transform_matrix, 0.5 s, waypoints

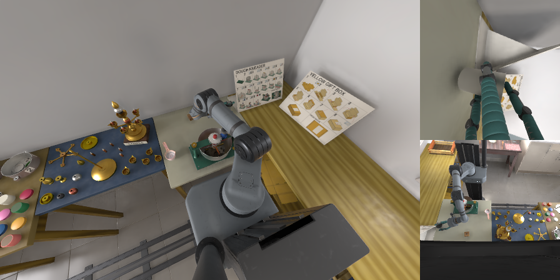R 653 -278 75, 20 -92 -34, 77 -7 64, 67. Base. Head -22 58. Camera 4 142 822, 49 -20 -85, -37 -93 0
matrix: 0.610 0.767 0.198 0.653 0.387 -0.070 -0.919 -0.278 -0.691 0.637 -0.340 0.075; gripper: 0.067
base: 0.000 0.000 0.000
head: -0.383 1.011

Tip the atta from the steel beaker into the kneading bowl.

matrix: 0.607 0.767 0.208 0.655 0.393 -0.062 -0.917 -0.279 -0.691 0.638 -0.339 0.061; gripper: 0.058
head: -0.381 1.008
